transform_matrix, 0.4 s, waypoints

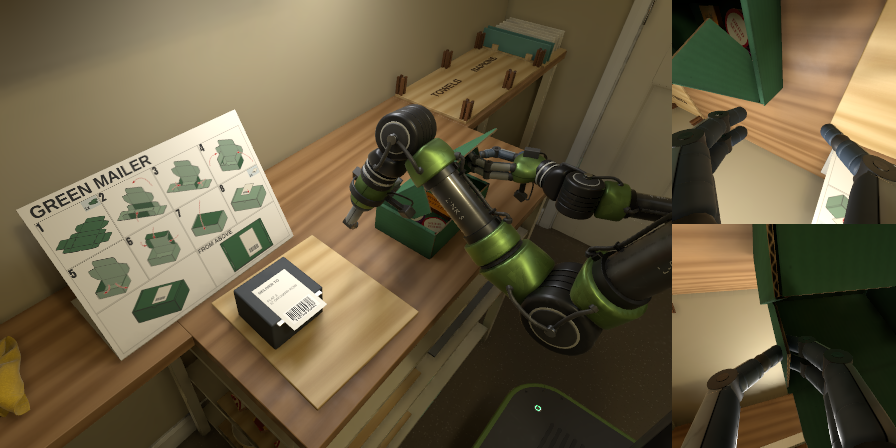R 532 -121 129, 96 27 -11, -27 96 1, 0, tips 0 -8 144, 12 5 146, -12 6 145. L 595 178 138, 33 -44 -83, 10 89 -44, 81, tips 0 50 145, 12 -48 147, -12 -48 146. Base. Camera 191 731 720, 49 -54 -68, -74 -67 1
right matrix: -0.109 -0.270 0.957 0.532 -0.022 0.963 0.269 -0.121 -0.994 0.009 -0.110 0.129; gripper: 0.000; thumb: 0.000 -0.008 0.144; index: 0.012 0.005 0.146; middle: -0.012 0.006 0.145
left matrix: -0.938 0.095 0.333 0.595 -0.066 0.895 -0.442 0.178 -0.340 -0.436 -0.833 0.138; gripper: 0.081; thumb: 0.000 0.050 0.145; index: 0.012 -0.048 0.147; middle: -0.012 -0.048 0.146
base: 0.000 0.000 0.000

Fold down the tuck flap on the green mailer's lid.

right matrix: -0.105 -0.271 0.957 0.531 -0.023 0.963 0.270 -0.121 -0.994 0.006 -0.107 0.129; thumb: 0.000 0.011 0.134; index: 0.012 -0.014 0.136; middle: -0.012 -0.008 0.138
left matrix: -0.943 0.317 -0.098 0.648 0.253 0.494 -0.832 0.119 -0.216 -0.809 -0.546 0.124; gripper: 0.082; thumb: 0.000 0.051 0.145; index: 0.012 -0.049 0.147; middle: -0.012 -0.049 0.146
base: -0.001 0.000 0.000
